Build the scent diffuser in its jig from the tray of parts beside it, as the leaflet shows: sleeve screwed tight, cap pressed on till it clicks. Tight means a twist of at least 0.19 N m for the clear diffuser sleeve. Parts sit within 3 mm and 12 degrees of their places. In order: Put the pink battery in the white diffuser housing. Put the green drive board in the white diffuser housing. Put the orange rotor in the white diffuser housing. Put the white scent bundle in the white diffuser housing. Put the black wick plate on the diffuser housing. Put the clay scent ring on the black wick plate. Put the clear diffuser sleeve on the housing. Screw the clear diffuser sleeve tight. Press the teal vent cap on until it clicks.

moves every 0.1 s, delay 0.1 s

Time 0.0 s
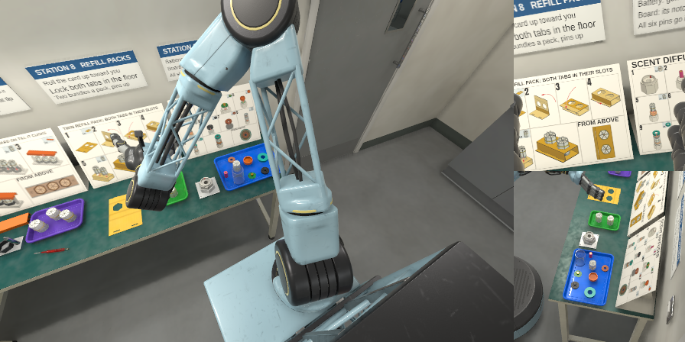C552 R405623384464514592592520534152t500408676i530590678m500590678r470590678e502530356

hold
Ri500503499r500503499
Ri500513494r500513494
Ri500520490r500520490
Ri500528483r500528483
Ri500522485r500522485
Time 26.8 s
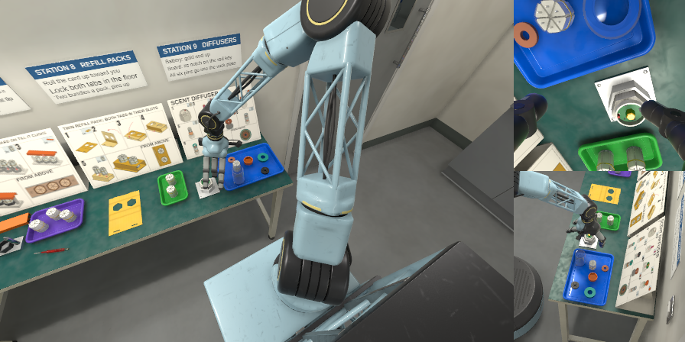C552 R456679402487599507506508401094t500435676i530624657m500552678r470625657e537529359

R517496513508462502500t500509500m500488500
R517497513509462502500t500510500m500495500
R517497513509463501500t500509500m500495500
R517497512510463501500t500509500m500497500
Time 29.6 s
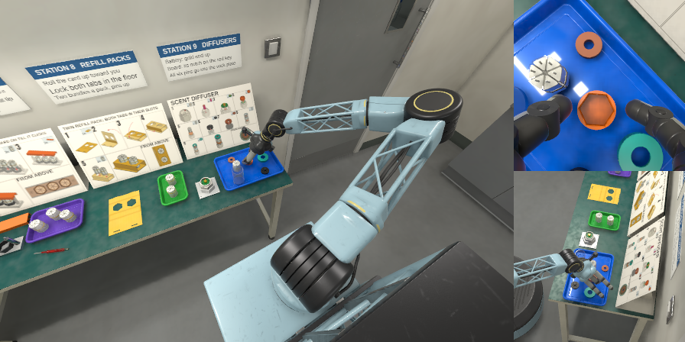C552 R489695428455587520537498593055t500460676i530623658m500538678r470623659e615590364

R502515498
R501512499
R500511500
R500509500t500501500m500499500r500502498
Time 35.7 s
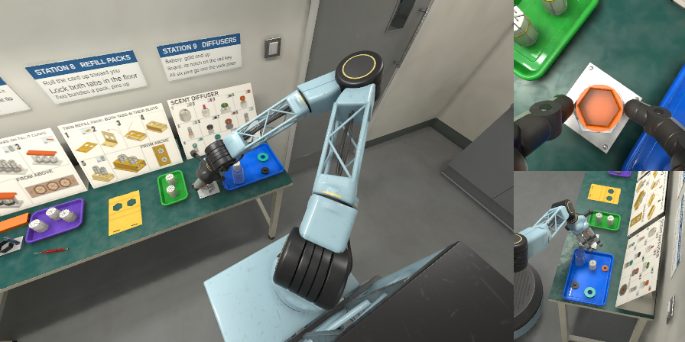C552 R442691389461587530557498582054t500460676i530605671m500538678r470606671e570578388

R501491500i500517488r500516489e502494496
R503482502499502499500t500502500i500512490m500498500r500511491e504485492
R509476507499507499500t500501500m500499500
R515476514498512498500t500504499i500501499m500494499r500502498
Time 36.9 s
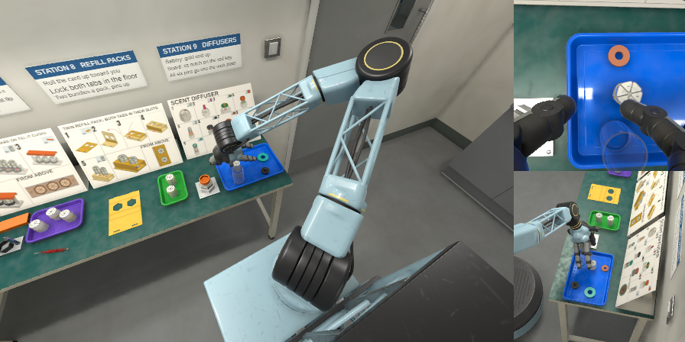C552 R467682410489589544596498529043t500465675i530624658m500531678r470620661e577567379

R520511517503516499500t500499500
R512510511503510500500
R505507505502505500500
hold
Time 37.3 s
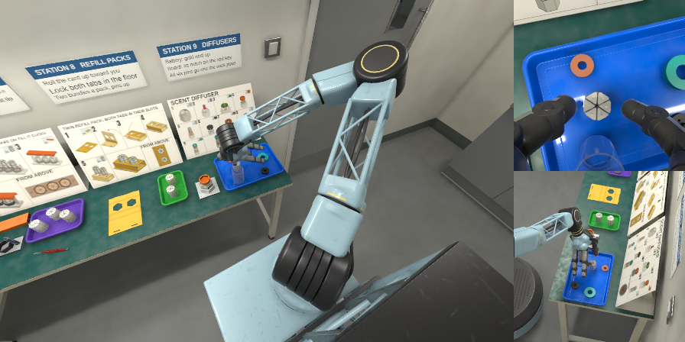C552 R475686417497588548600498510046t500464676i530625657m500533678r470624657e578569380

hold
hold
R499506499
R499513499
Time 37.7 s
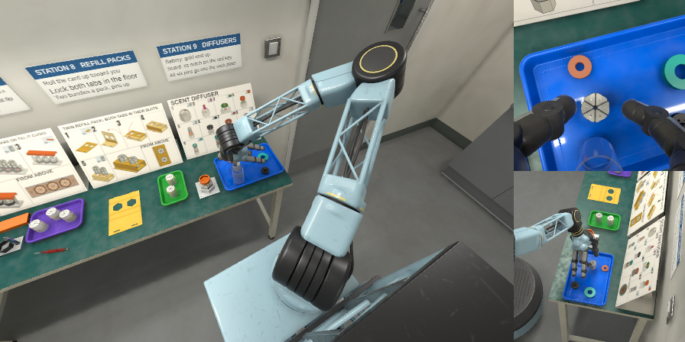C552 R475687417498587548600497509046t500464676i530625657m500534678r470625657e577570381

R499519499500499500500
R499521499e497517510
R500518499e498516509
R500513500e498512506
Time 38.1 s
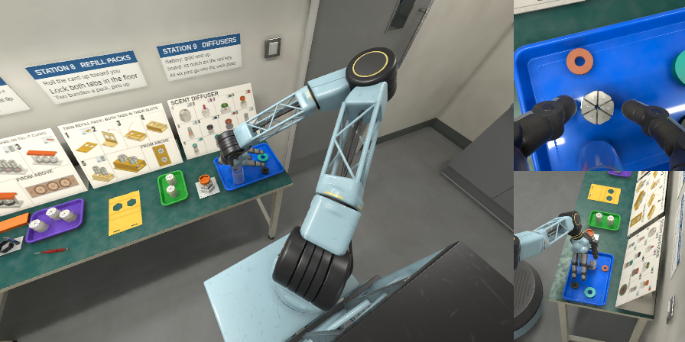C552 R474695416498588548600497510046t500464676i530625657m500534678r470625657e576576385

R500509500e498508504
R500507500t500501500m500499500e498507503
R500505500t500504500m500496500
hold
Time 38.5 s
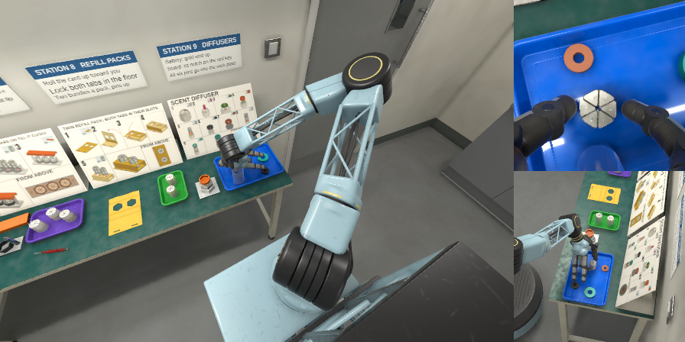C552 R475698417498587548600497509044t500465676i530625657m500533678r470625657e575578386

Rt500504500m500496500
Rt500504500m500496500
Rt500504500m500496500
Rt500504500m500496500
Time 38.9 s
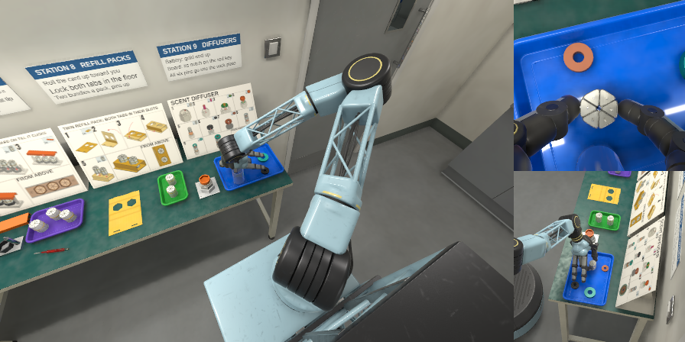C552 R475699417498587548600497510036t500469676i530625657m500528678r470625657e575578386

Rt500499500m500496500
Rt500501500i500499501m500497500r500499501
Rt500504499i500497503m500493498r500496503
R500499500t500509498i500492507m500490497r500493506
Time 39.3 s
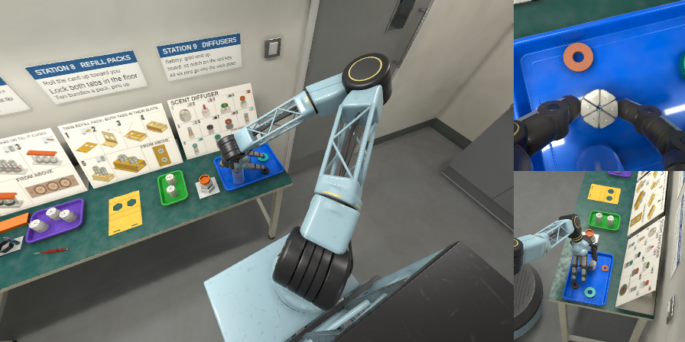C552 R475699416498587548600497510034t500469676i530625657m500526678r470625657e575578386

R499492500t500508498i500491508r500493506
R498483499t500509498i500491507m500489497r500492506
R495472495500499500500i500491507r500492506e500479490
R490465489500497500500i500492505r500492506e498474487
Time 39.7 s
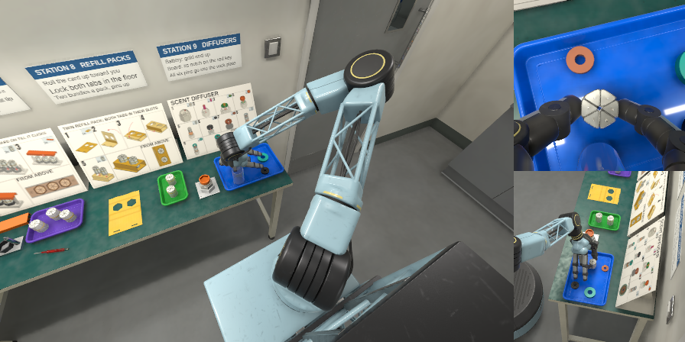C552 R474692416498587548599497510031t500471676i530614666m500526678r470614665e575573384

R481465481500495500500i500493505r500492505e492475490
R473469473499493499500r500492505e485479494
R467478467499491499500i500495503r500493504e478485500
R464486463499490500500i500499500r500493504e473490504
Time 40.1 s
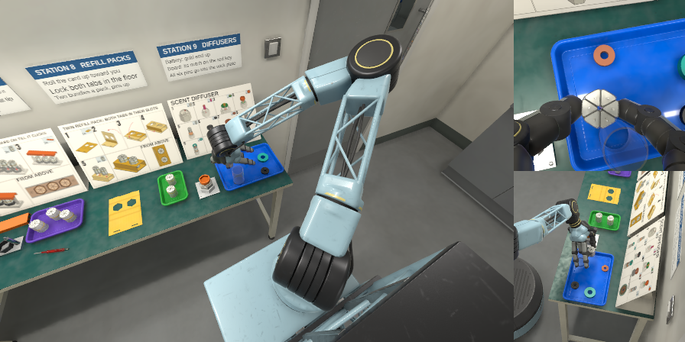C552 R464680405494588547598497519031t500472676i530607671m500526678r470605671e570564381

R463491463500490500500e470493507
R464493463500490500500i500498501r500495503e468496508
R467497466500491500500i500495503r500496502e470499509
R472499472500493501500e473501508
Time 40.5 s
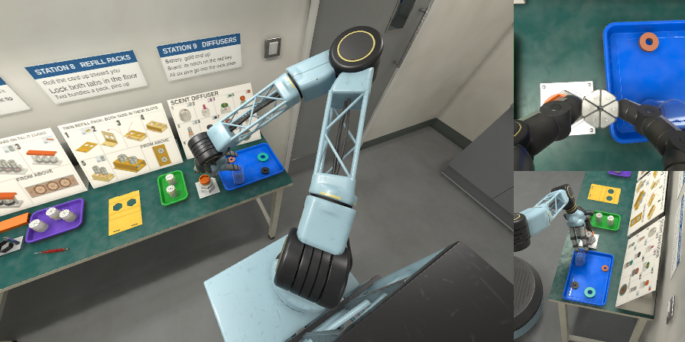C552 R449677391487588547595496532031t500472676i530604672m500526678r470599675e557562385

R481503480500495501500e480504507
R489505488500496500500
R495504494
Ri500499500r500499500
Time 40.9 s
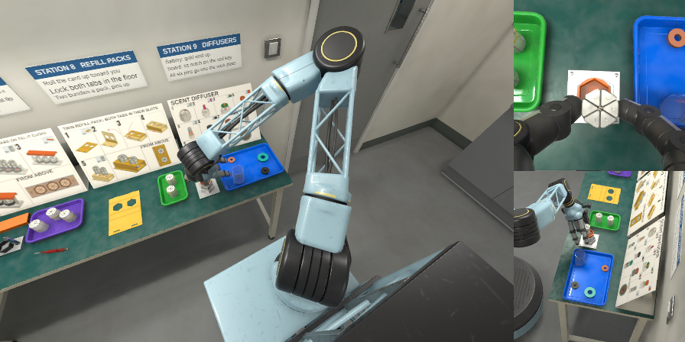C552 R443678385485587546593496538031t500472676i530601674m500526678r470597676e550564387

hold
hold
R500500502i500497501r500498500
R498501503
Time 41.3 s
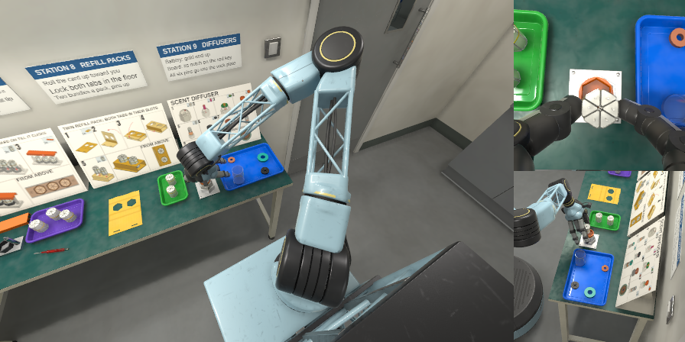C552 R443678385485587546593497538031t500472676i530600674m500526678r470596676e550564387

R497501504i500496502
R497502505
R497501505
R497501505
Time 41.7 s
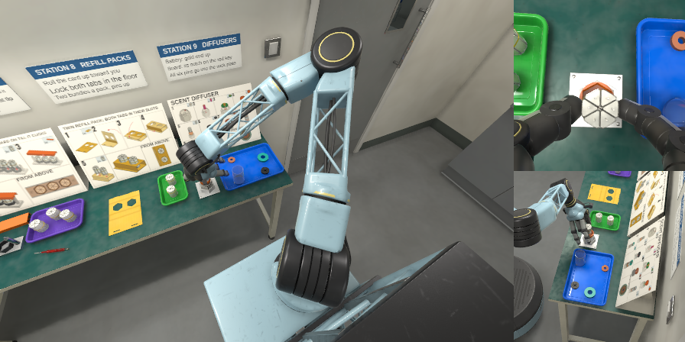C552 R442679387485588546593497538031t500472676i530595676m500526678r470594676e550564387

R496501505
R497503503
R499504501
R500505500
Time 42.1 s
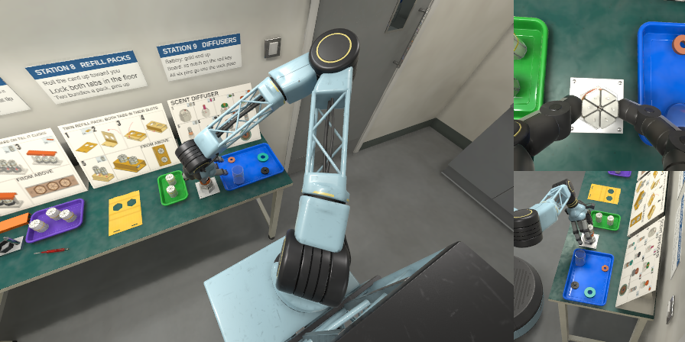C552 R441680388485588546593497538031t500472676i530595676m500526678r470594676e549565388

R500505500
R500506500
R501506500
R501504499
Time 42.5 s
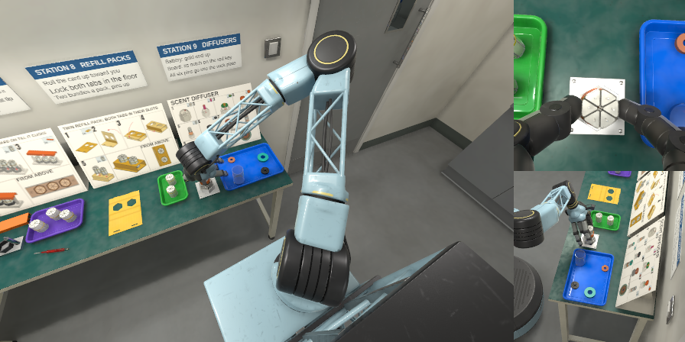C552 R441682388485588546593497538031t500472676i530595676m500526678r470594676e548566389

hold
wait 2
R500500500t500504499m500493498
R500501500t500501500m500499500
Rt500499500m500501500
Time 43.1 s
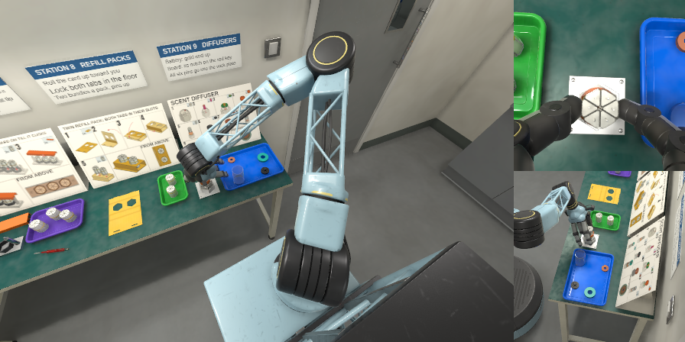C552 R441683388485588546593497538032t500471676i530595676m500526678r470594676e548567389

hold
Rt500499500m500501500
Rt500499500m500501500
Rt500496500i500504498m500504500r500504498
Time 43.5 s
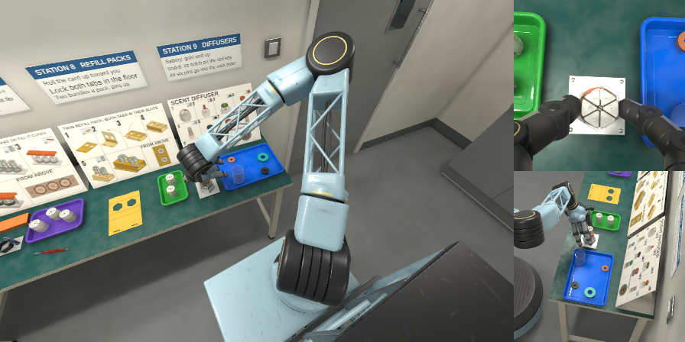C552 R441683388485588546593497538035t500470676i530595676m500528678r470594676e548567389

Rt500493500i500515491m500505500r500516492
Rt500495500i500517490r500520489
Ri500516490r500517490
R500499500i500514490r500515489
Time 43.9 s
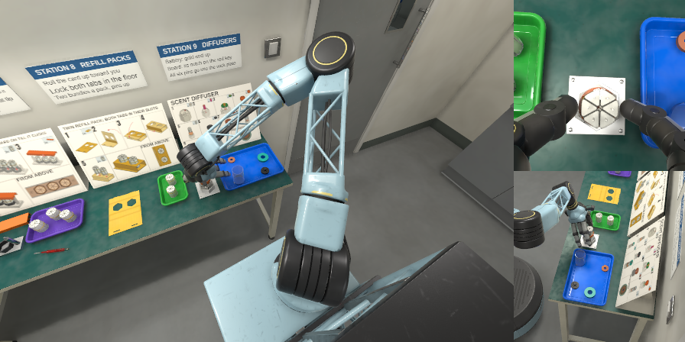C552 R441683388485588546593497538045t500464676i530609668m500533678r470610668e548567389

R500493500i500512491r500511492e505499499
R500486500i500509493r500508494
R500478500r500504497
R499473500i500503498
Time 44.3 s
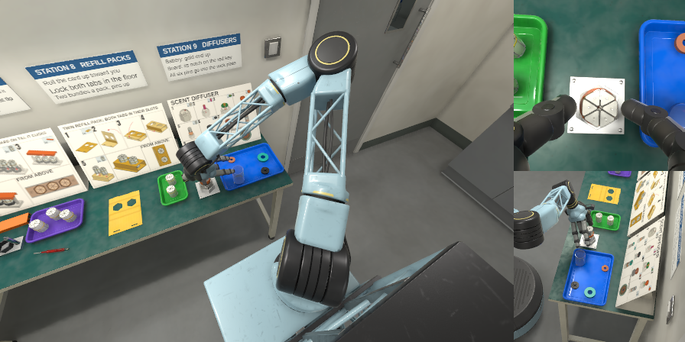C552 R441680388484588546593497538046t500464676i530622659m500533678r470623658e549566388

R500474500r500501499
R500480500
R500490501
hold
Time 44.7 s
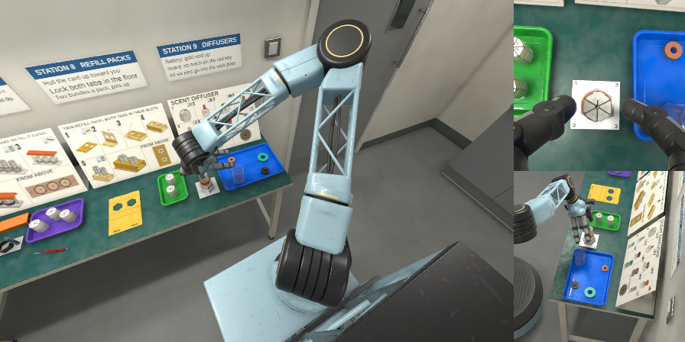C552 R441671388485587546593497538046t500464676i530624658m500533678r470624657e552559383

Ri500502498
R500501500
hold
hold
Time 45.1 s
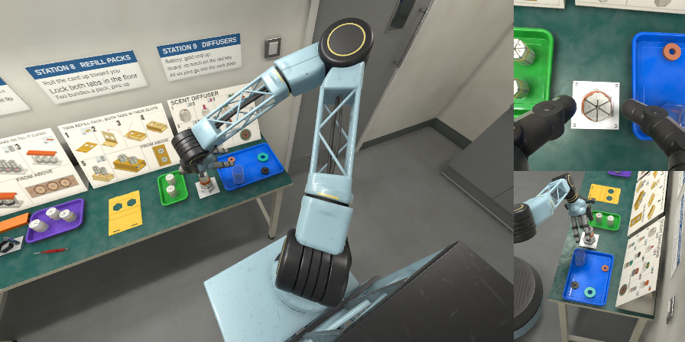C552 R441670388485588546593497538046t500464676i530623659m500533678r470625657e552558383

Rm500501500
Rt500492503m500509503
Rt500473506m500527505
Rt500455503m500540503
Rt500452498m500543498
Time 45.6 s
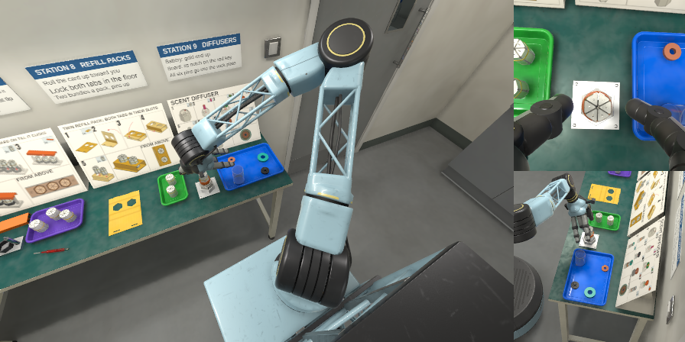C552 R441670388485588546593497538077t500450681i530623659m500550683r470625657e552558383

Rt500465495m500533495
hold
Rt500492496
Rt500497498
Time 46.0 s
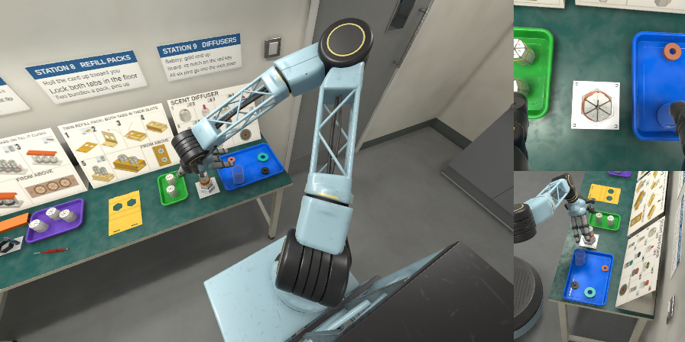C552 R441670388485588546593497538152t500410678i530623659m500588679r470625657e552558383

R501499500t500500499i500502498m500499500
R502495500t500504499m500496499e506501500
R504492501499500500500t500508500m500492500e510499497
R509491504498500500500t500510499m500491499
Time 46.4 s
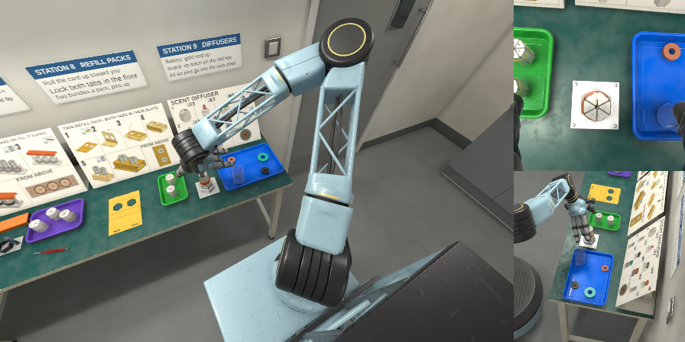C552 R441669388485588546593497538152t500411677i530622659m500586679r470625657e554558383

R516493507496501499500t500510499m500490499
R524497510495501499500t500509499m500490499
R530501513494502499500t500507500m500490500e536505492
R535505514493502498500t500506500m500490500e539509492
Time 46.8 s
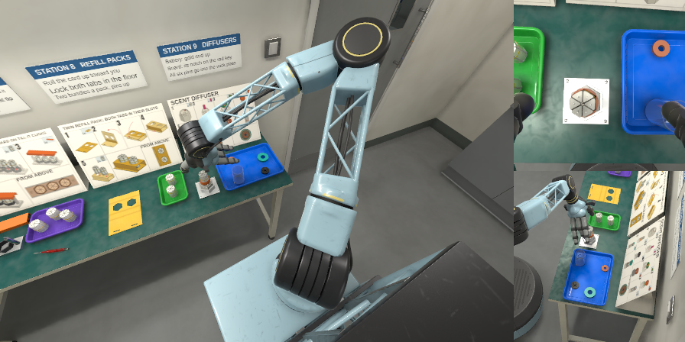C552 R447667391486590542593497537130t500422676i530622659m500575678r470625657e561557380

R537508515492503498500t500506500m500489500e538511492
R537510515492503497500t500507500m500488500e536511492
R537510515492503497500t500508499m500488500
R537510515492502497500t500508500m500488501
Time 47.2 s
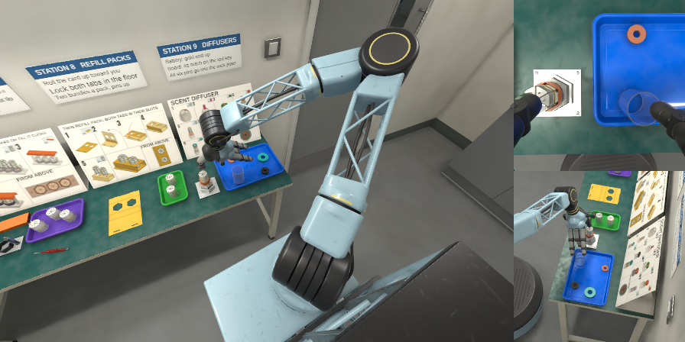C552 R462670396489594533594499534110t500429676i530622659m500562678r470625657e577562376

R538510516492502498500t500508500m500489500
R538510515493503498500t500509500m500489495
R537510515493503497500t500509500m500488490e526513491
R536510515492503496500t500510500m500489486
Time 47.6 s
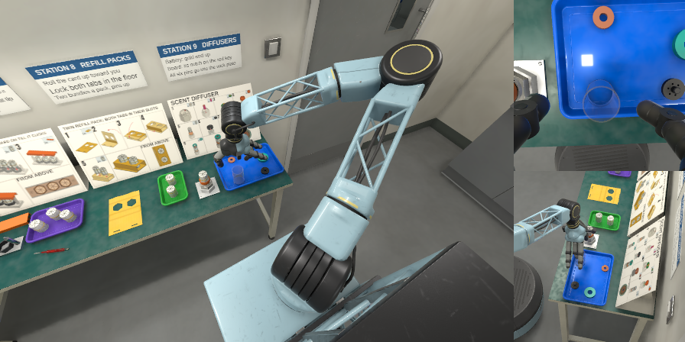C552 R477674402493597522595500531087t500437676i530622659m500547677r470625657e589566371

R537511515492502497500t500510500m500490487
R537512515493502497500t500509499m500490492
R536514514493503497500t500510494m500490496
R533518514493503497500t500511489m500491499e514515498
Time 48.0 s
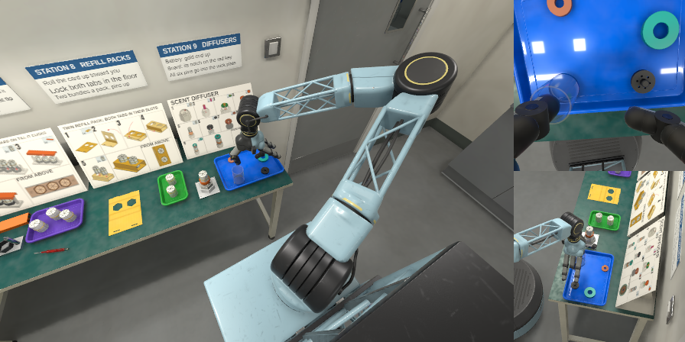C552 R493679408497599512596499528062t500448676i530622659m500533661r470625657e599571368

R531522513494502497500t500511485m500494499e512518501
R526527511495502497500t500510487m500494500e508519504
R520530508497501497500t500510492m500496500e506518505
R513530505498501498500t500508496
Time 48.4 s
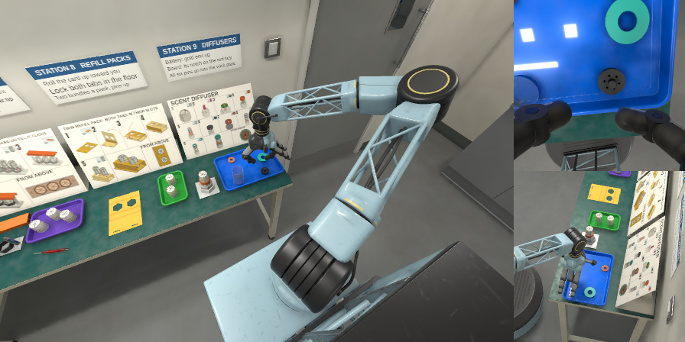C552 R506688413501600503597498525038t500463661i530622659m500524660r470625657e604578368

R507526502t500506499
R503520501t500505501
R501514500t500506501
R500507500t500502500i500502498m500498499r500499501
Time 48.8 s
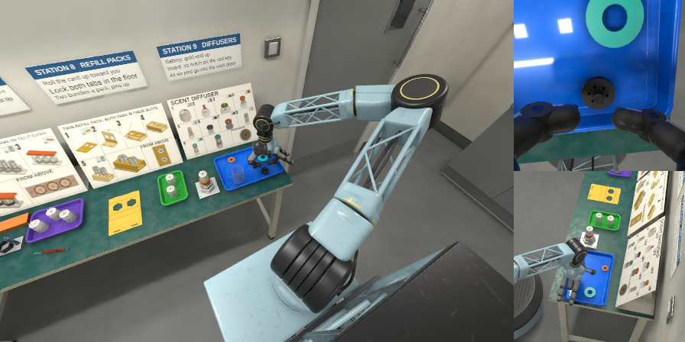C552 R510699414503600501597497524027t500472658i530622659m500521660r470625657e605585370

R499503499500500500500t500503499i500499500m500495498r500495504
Rt500502500i500503497m500501500r500500499
Rt500501500m500499500r500501499
R500500500t500502500i500508493m500503501
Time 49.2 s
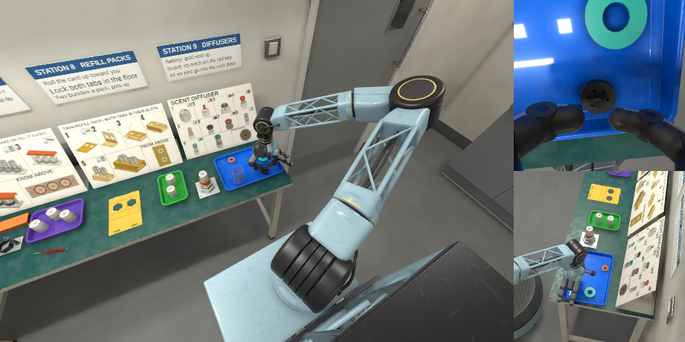C552 R510700414503600501597497524021t500474658i530619662m500519659r470622659e605585371

R500505500i500505496
R500510499i500504496
R500512499i500501499
R500510499
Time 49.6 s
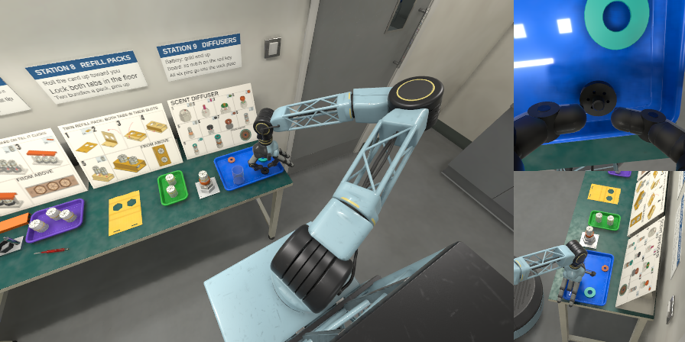C552 R510703414503600500597497524022t500476658i530624657m500521660r470625657e604587372

R500509500
R500508500t500502500m500498500
R500505500t500505500m500495500
hold
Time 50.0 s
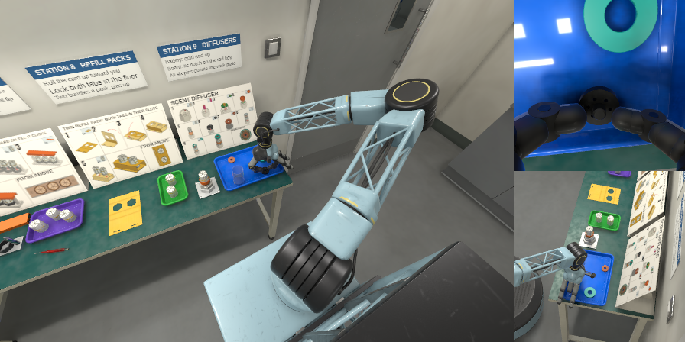C552 R510707414503600500597497524021t500477658i530625657m500521660r470625657e604589373

Rt500504500m500495500
R500500500t500503500m500495500
Rt500503500m500495500
Rt500503500m500501500
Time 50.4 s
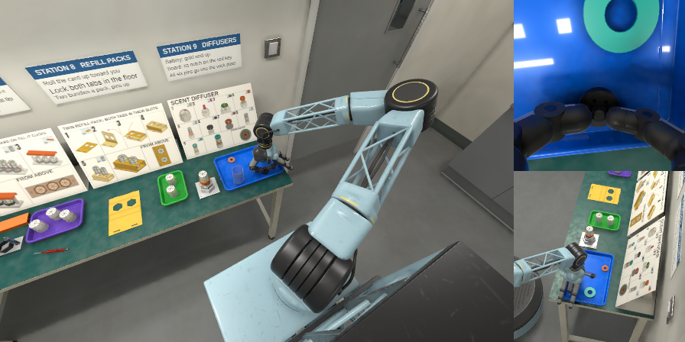C552 R510707414503600501597497524010t500482658i530625657m500515660r470625657e604589373

Rt500500499i500499501m500498498r500499501
Rt500500498i500495504m500496497r500493506
Rt500500499i500493506
Rt500501499i500493506m500496499r500492506
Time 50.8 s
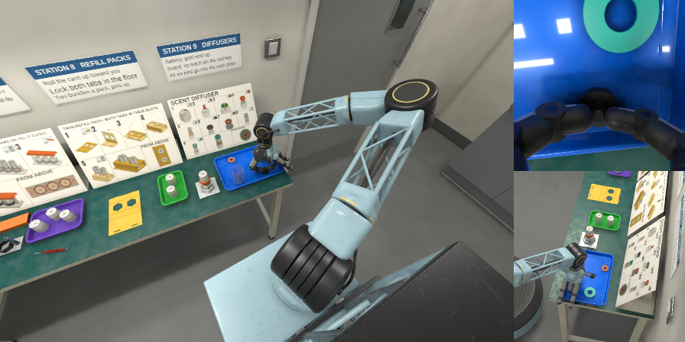C552 R510707414503600501597497524010t500481657i530622659m500514659r470621660e604589373

R500498500i500492506r500492506
R500491500i500492506r500492506e503498497
R499483499t500502499r500492505
R496471498i500494504r500494504
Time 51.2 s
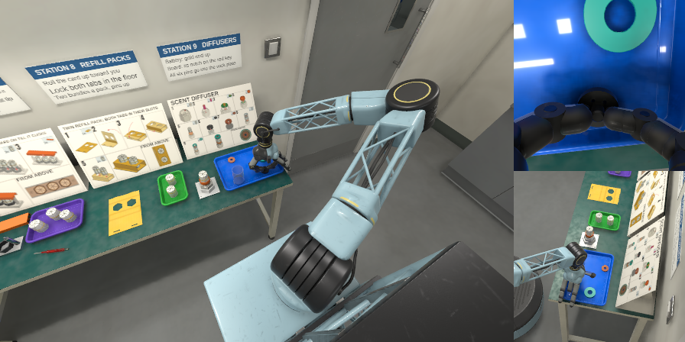C552 R509704414503600501597497524009t500481657i530612667m500514660r470611668e605587372

R491462496500499500500
R482457493500498500500r500497502e490476496
R473460489500497500500i500497501e485479501
R463467486499497500500e477483509
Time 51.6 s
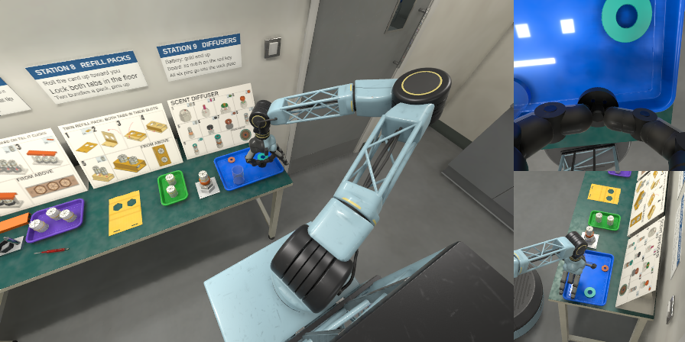C552 R503688411503600501596497526009t500481657i530608670m500514660r470606671e601578370

R456475483499496500500i500498501e471487514
R452483481499495500500e466492519
R451488480500495500500e464494520
R451489480500495500500e462495520
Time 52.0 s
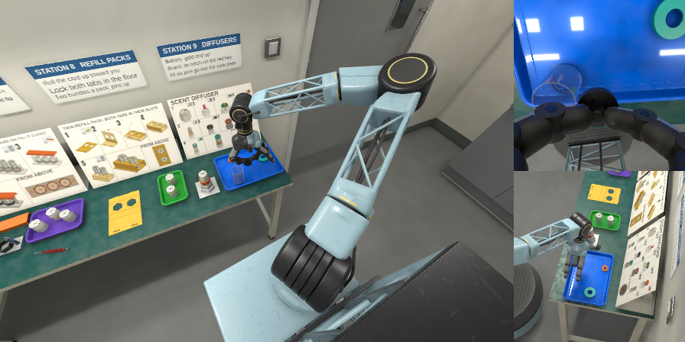C552 R487680405503600501595497531009t500481657i530606670m500514660r470606671e592574374

R451490479500495500500e461496519
R451490479499496500500
R451490480499496500500
R451491481500495501500
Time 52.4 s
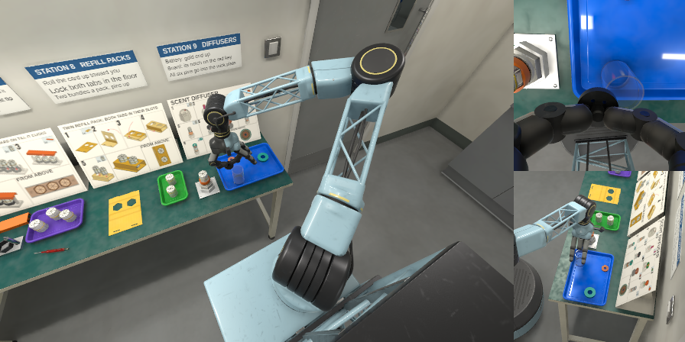C552 R464675396504600501592496538009t500481657i530606671m500514660r470606671e571571384

R452492480500495501500
R457494482500496501500e461501513
R463496485500496500500e466505512
R475501490e477505508
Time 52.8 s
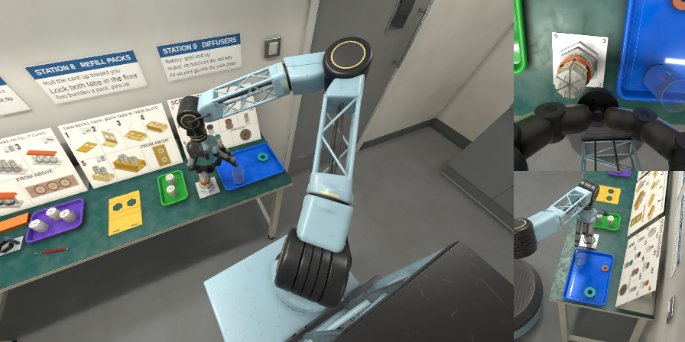C552 R446673389503600501590496544009t500481657i530606671m500514660r470606671e555571390

R486504494e486503504
R494503497e495501502
Re500501501
R500500500500499501500
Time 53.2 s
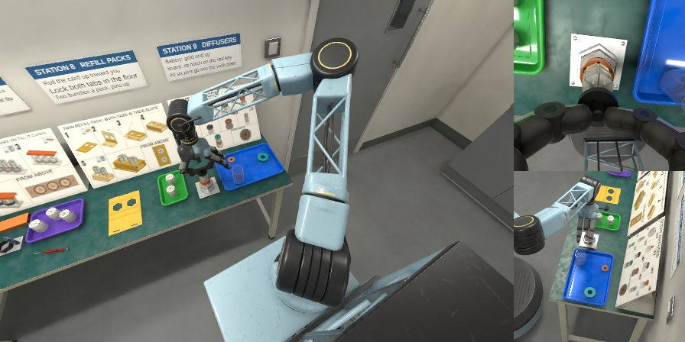C552 R442674387503600501590496544009t500481657i530606671m500514660r470606671e551571391

hold
hold
R500501500
R499502502
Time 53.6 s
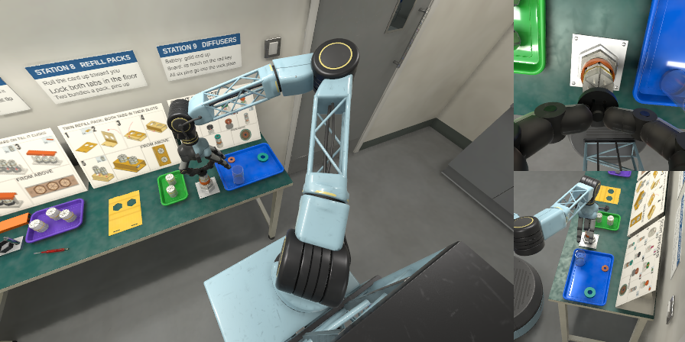C552 R442674387503600502589497545009t500481657i530606671m500514660r470606671e551571391

R499503503
R498503504
R498503504500499500500
R498503505
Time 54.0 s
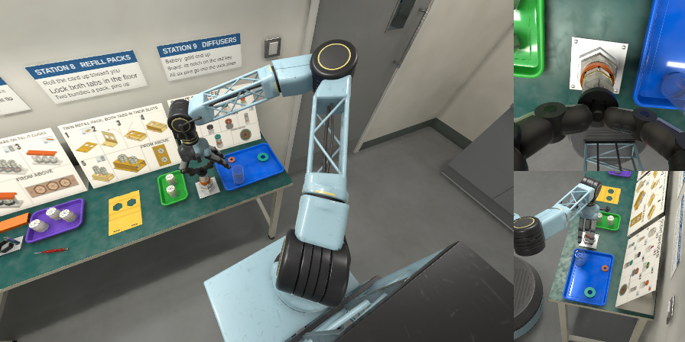C552 R441675388503600501589497545009t500481657i530606671m500514660r470606671e551572391

R498504504
R499505502
R499505500
R500505499
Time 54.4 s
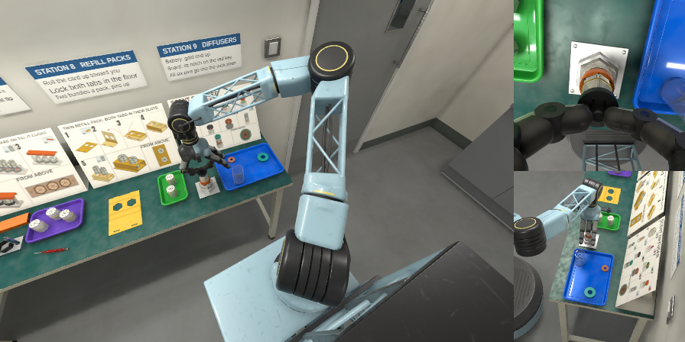C552 R441677390503600501589497546009t500481657i530606671m500514660r470606671e550574392

R500505500
hold
hold
hold
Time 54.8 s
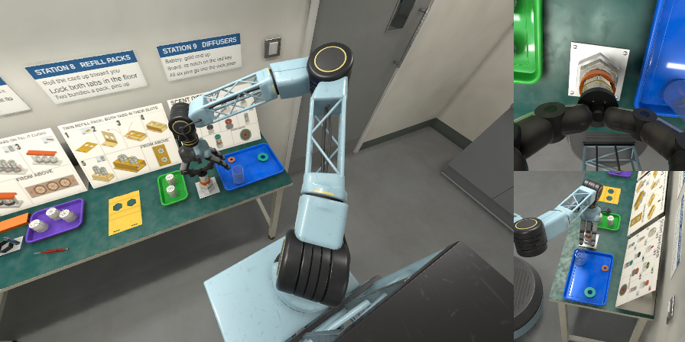C552 R441678390503600501589497546009t500481657i530606671m500514660r470606671e550574393

Rt500502500
R500501500t500501500m500499500
Rt500499500m500501500
hold
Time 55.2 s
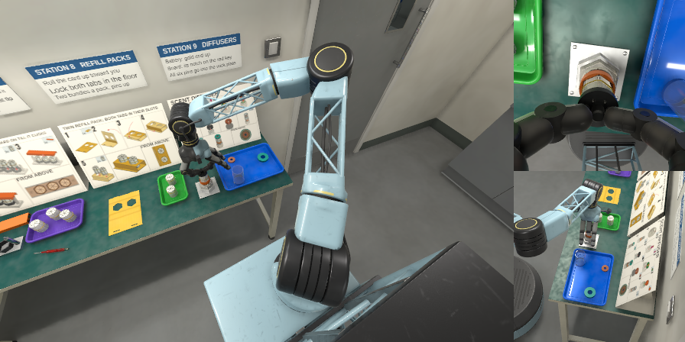C552 R441679390502600501589497546010t500481658i530606671m500514660r470606671e549574393

Rt500498500m500501500
Rm500501500
Rt500497500m500503500
Rt500494500i500505497m500506500r500505497
Rt500494500i500512492r500512492
Rt500495500i500514490r500515490
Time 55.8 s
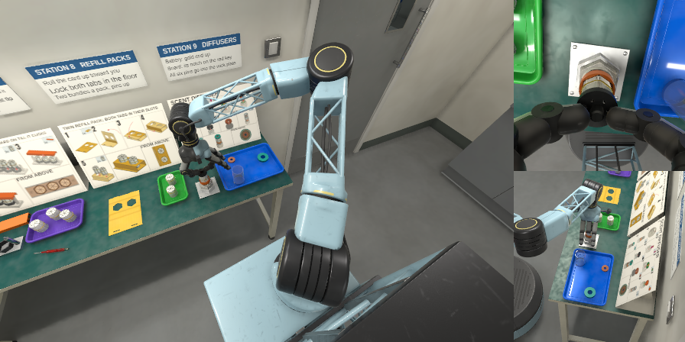C552 R441679390503600501589497546016t500478657i530606670m500518660r470606671e549574393

Ri500512491r500512490
Rt500501501i500508493r500508493
R500498500t500501501i500505496m500502500
R501491500t500497501m500505500r500503497
